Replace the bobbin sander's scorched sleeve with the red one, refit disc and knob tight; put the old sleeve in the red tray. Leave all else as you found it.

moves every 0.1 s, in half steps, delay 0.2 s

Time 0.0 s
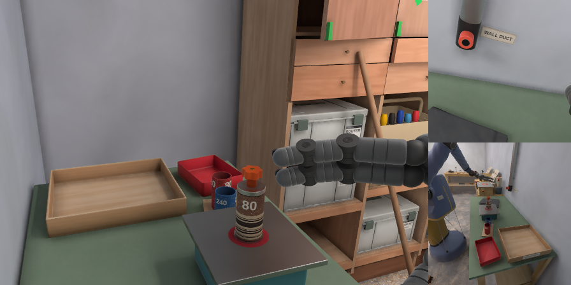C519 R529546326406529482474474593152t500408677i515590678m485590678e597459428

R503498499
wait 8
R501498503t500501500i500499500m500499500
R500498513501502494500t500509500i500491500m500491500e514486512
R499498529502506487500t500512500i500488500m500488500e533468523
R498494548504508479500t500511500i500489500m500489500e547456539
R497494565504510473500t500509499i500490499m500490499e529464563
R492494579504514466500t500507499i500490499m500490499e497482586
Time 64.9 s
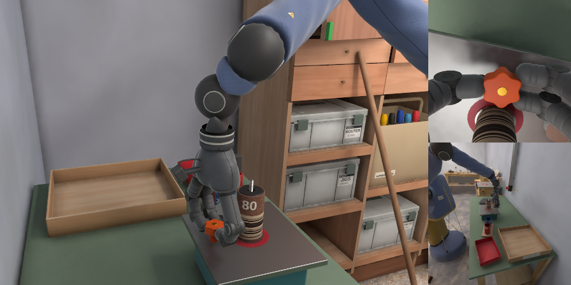C519 R502600406500600500452500587025t500477657i515525659m485524659e575475485

R507392499503514499500e541454480
R525400508501518498500e543458499
R547414523501520498500
R570446535500520500500
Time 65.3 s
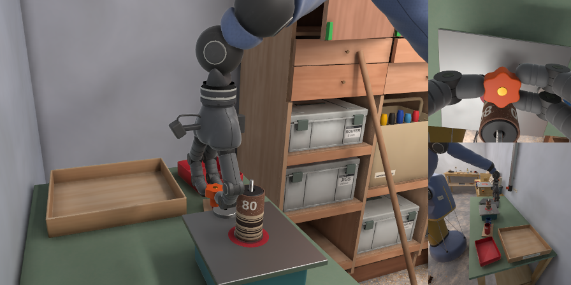C519 R503580406500600500460500592025t500477657i515525659m485524659e583466483

R580478537500518500500
R558504527501512498500
R530518511501508498500
R509518500
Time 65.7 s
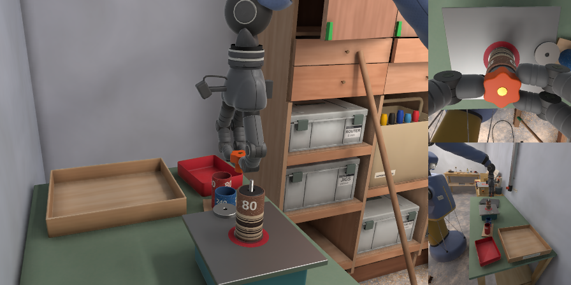C519 R515567413499600500473500596025t500477657i515525659m485524659e594460494

R504506497501500498500
hold
hold
R503498499
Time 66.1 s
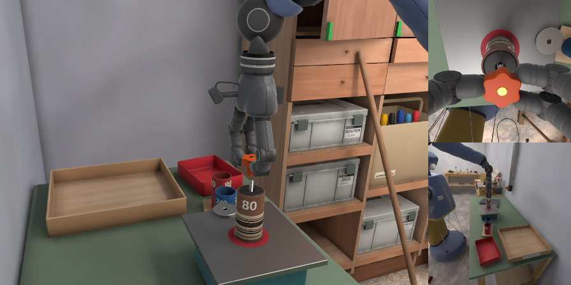C519 R519571415500600500477500597025t500477657i515525659m485524659e593461497

hold
R501502498
R502504496
R503508495
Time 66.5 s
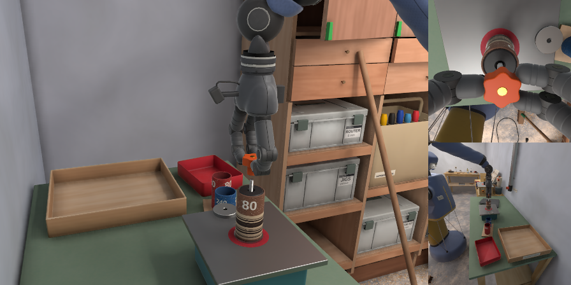C519 R519570415501600500476500597025t500477657i515525659m485524659e594461497

R504508497
R504508497t500514494i500486493
R503508499
R502508496
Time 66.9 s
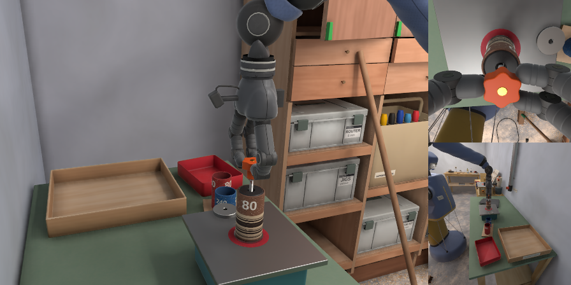C519 R519572415501600500476500597025t500477657i515525659m485524659e593462497

R502508496
R502508496
R503508499
R503510499
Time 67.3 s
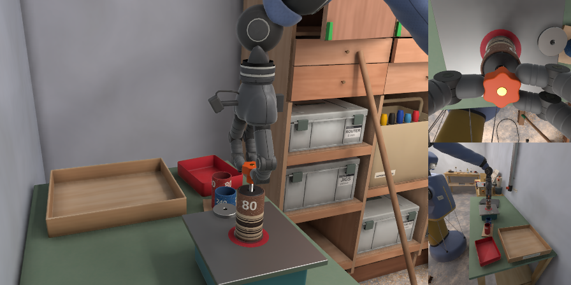C519 R519575415501600500476500597025t500477657i515524659m485524659e591463498

R501512498
R501496498
hold
hold
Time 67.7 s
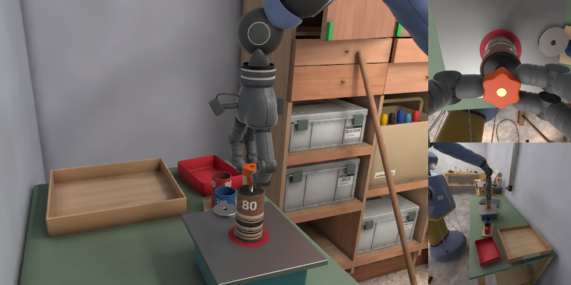C519 R519576415500600500476500597025t500476657i515524658m485524658e591463498

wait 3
R502500501500502500500
R501502503500510500500
R501502503502544501500
R502502501502582501500
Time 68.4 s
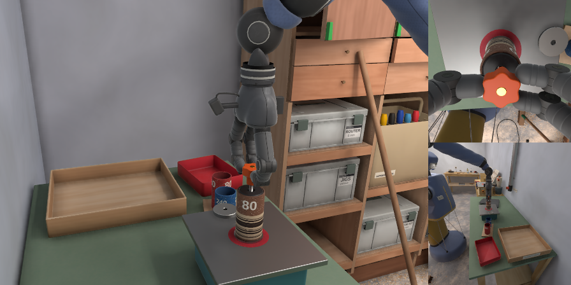C519 R519575415500600500477500597025t500476657i515524658m485524658e591463498

R502502501500600500500
R502502501500604500500e476530517
R502502501500606500500
R502502501500606500500
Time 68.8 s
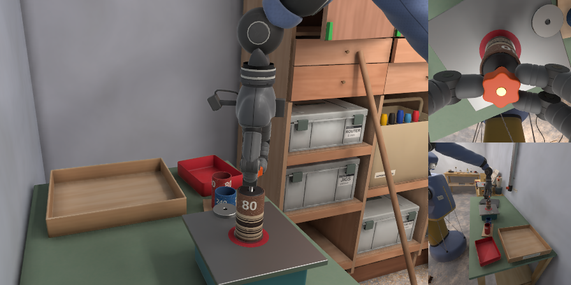C519 R519575415500600500525500597025t500476657i515524658m485523658e587468501

R502502501500604500500e476528513
R502502501503602499500
R504502500501600498500
R504502500500600500500e480528513
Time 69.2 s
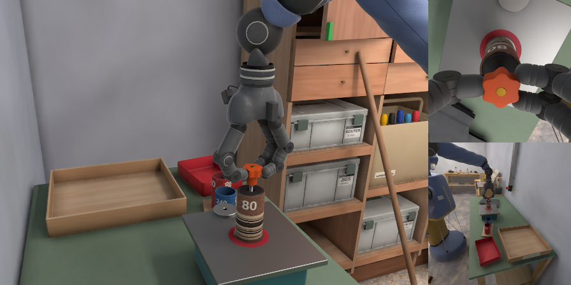C519 R519575415500600500585500553025t500476657i515524658m485523658e583473504

R504500500500584500500
R504494500502546501500e499500497
R503490499
R505490498500502500500e507490495
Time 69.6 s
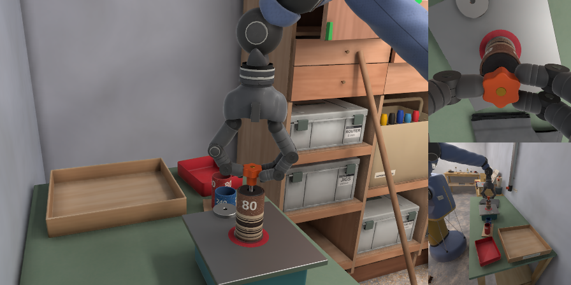C519 R519575415500600500599500487025t500476657i515524658m485523658e580477506

hold
hold
R504494497t500513494i500489495m500490496e503494495
R504496497500498500500t500505498i500495499m500496499e508488493
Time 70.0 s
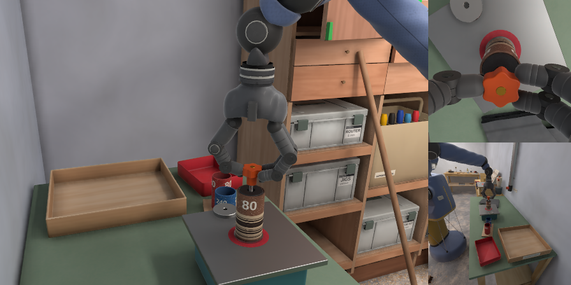C519 R519575415500600500598500481025t500476658i515524659m485523659e582475505

R504496497500496500500t500499500i500501500m500501500e509484491
R504500497501494498500t500498500i500502500m500502500e510484489
R503500499503490499500t500497500i500503500m500503500e511482479
R501500498507486499500t500497500i500504500m500504500e513476469
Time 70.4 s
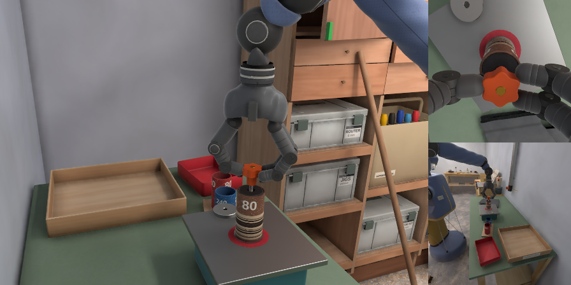C519 R519575415500600500598500482027t500475658i515524660m485524659e583473504

R502500496509480500500t500490502i500510504m500511503e517466453
R503500495512476499500t500487509i500513514m500516514
R502500496513470500500t500486514i500511512m500512512
R502502496515468501500m500505508
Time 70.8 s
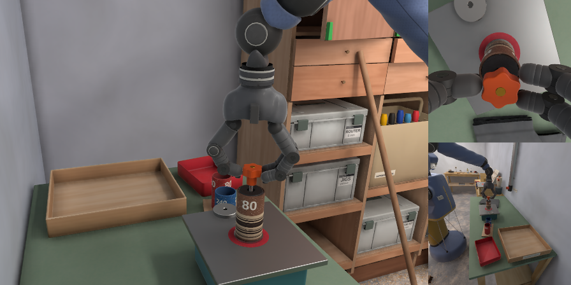C519 R519576415501600504600499492037t500470658i515529660m485529660e587467497

R502502496517466502500i500505504m500503504
R502502496518466504500t500497503m500503503e514476440
R503504495518466504500t500499500
R502504496515466505500t500501499
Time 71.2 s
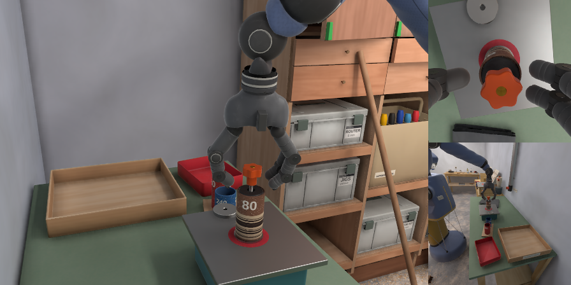C519 R519576415498599515599499515063t500456673i515541673m485541672e589461486

R502504496515464505500t500500499
R501506498514466507500t500499500
R504506497516466508500e505494480
R504506496515466510500
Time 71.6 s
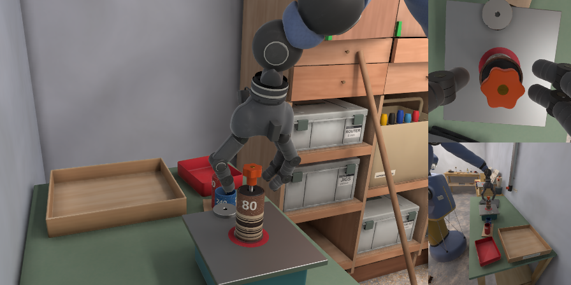C519 R518578415490596524592499540066t500456673i515544674m485544675e593457476

R504508496513464509500
R504506497513466511500
R503506499512466512500
R504508497512466512500
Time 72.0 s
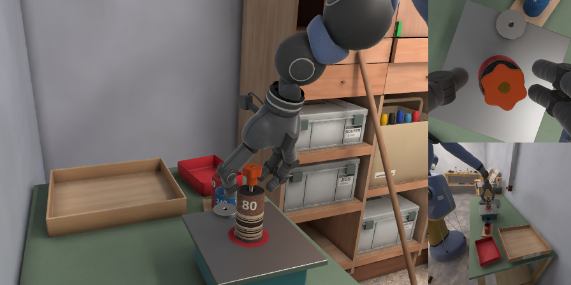C519 R518579415477592530578499562067t500454673i515544674m485544675e595455473

R504510497510466512500
R504510497509466513500
R504510500508466515500e514490512
R504512500508466515500
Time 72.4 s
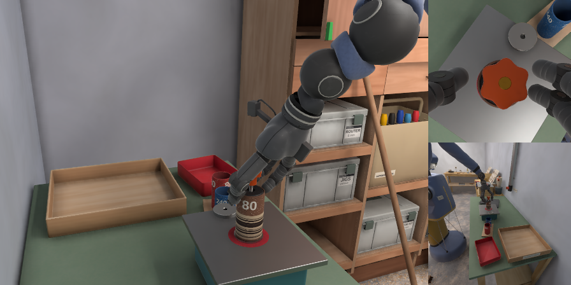C519 R518581415461587530560499580067t500454673i515544674m485544675e599452472

R504512500506466514500
R503514499506464514500
R504512500505464516500e480522559
R504512500504464515500e470534574
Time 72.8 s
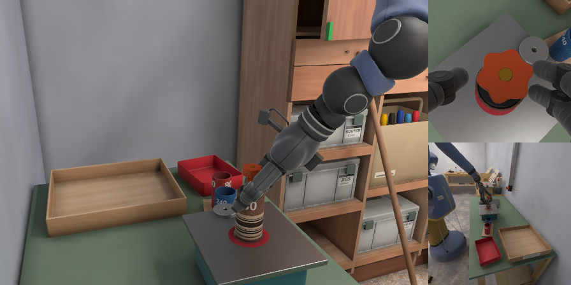C519 R518584415445581523538500592067t500454673i515544675m485544675e601451475

R502514501501466516500
R502514501501466516500
R504512500501466516500
R504510500499470515500
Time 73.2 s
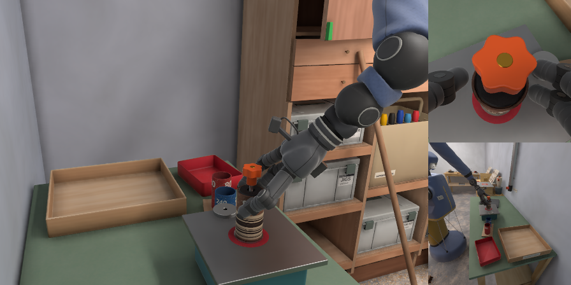C519 R518587415432573509513500599067t500454673i515544675m485544675e598455488

R502508501499478511500
R500504500499486506500
R502500496500492504500
hold
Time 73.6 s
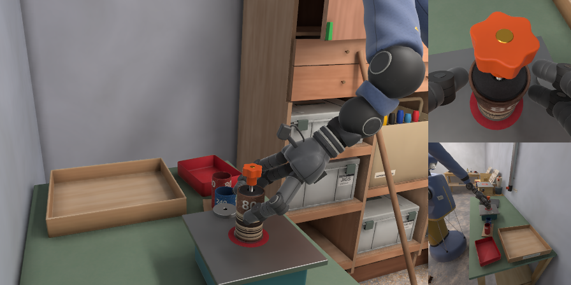C519 R518590415425566494492500600067t500454673i515544675m485544675e596460500

hold
hold
Rt500503496i500496494m500496494
Rt500505492i500495492m500495492
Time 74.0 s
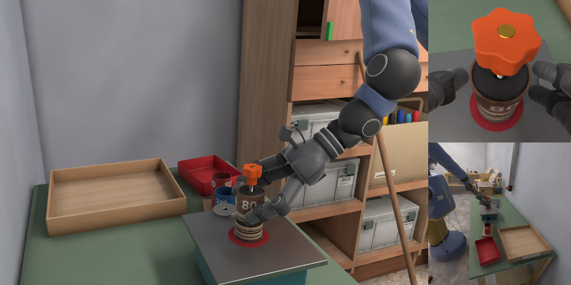C519 R518590415424564491488499599067t500454673i515544675m485544675e595461502

R501498498t500505492i500495492m500495492
Rt500504494i500496493m500496493
Ri500495493m500496493
Rt500501498i500496495m500496495
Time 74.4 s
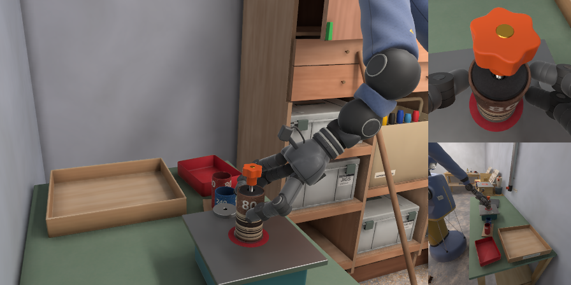C519 R518590415424564491488500599057t500459666i515539667m485539667e595461503

Rt500501497i500496497m500496497
Rt500503496i500496499m500496499
Rt500503498i500501500
Rt500503501i500499499m500497499
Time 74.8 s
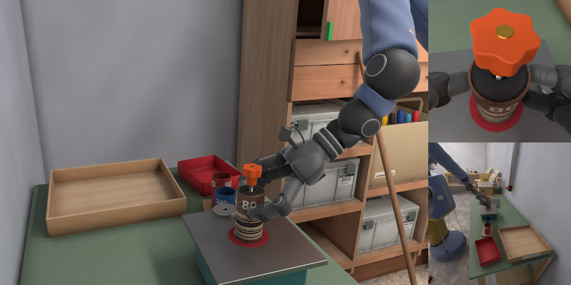C519 R518590415424564491488500599050t500461662i515534661m485534661e595461503

Rt500510499i500494497m500492497
Rt500517495i500487495m500487495
Rt500519493i500486494m500485494
Rt500518492i500486495m500484494
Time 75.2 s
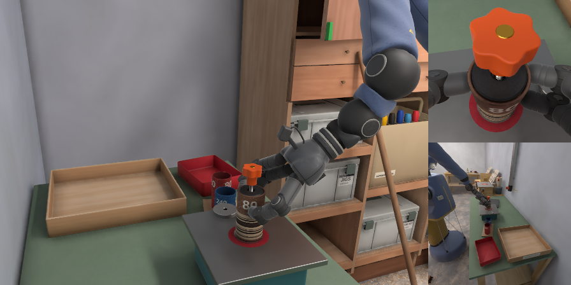C519 R518590415424564491488500599047t500463662i515533660m485532660e595461503

Rt500518491
hold
Rm500485495
hold
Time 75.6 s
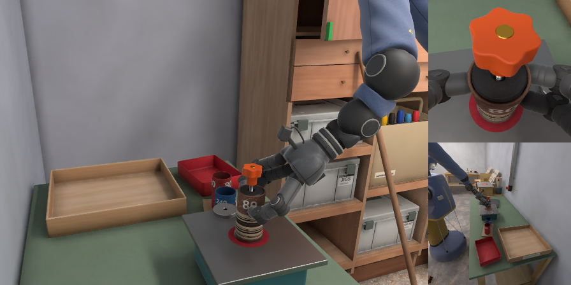C519 R518590415424564491488500599045t500464661i515532659m485532660e595461503

hold
R504496497
R505496498
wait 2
R504484497501500498500
R504470497e519490516
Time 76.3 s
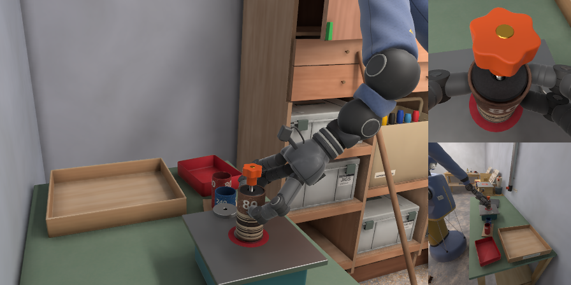C519 R518590415424564491488500599045t500464661i515532660m485532660e595461503

R504458497499500497500e527488518
R501454498e530486521
R501440498500500496500
R502426496
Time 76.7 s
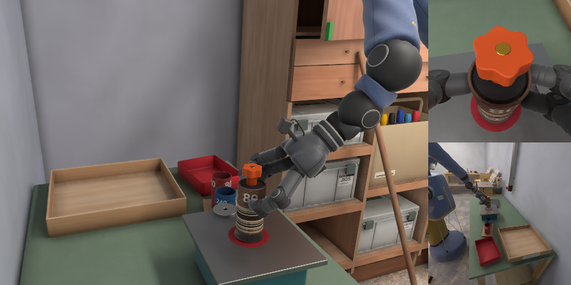C519 R518586415425566491488500599045t500465661i515532660m485532660e599459504

R504418497502500496500
R504416497502500496500e530498539
R502412496500500496500e519510547
R499408502
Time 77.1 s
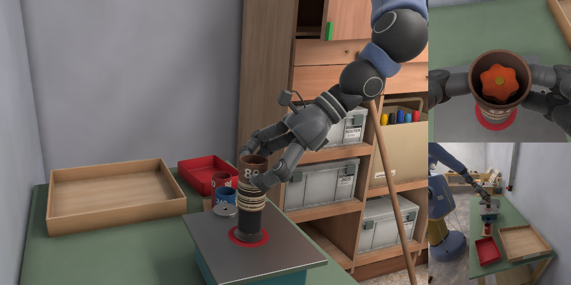C519 R518572415427568491488500599045t500465661i515532660m485532660e608455509

R499410515501504498500
R496424534502510501500
R488460564502516501500
R483494588500522500500e495530551
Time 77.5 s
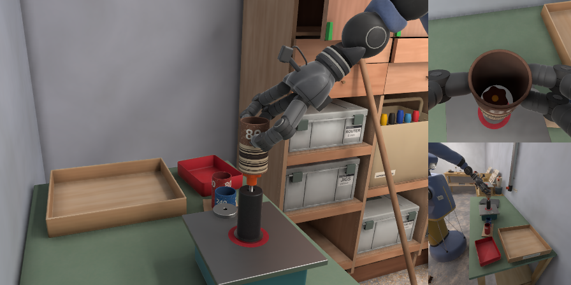C519 R518554417428569492489500599045t500465661i515532659m485532660e614454517

R481512602500526500500e487538554
R481514605500528500500e497528543
R484508599502526501500e506516532
R487508598502526501500e507514530
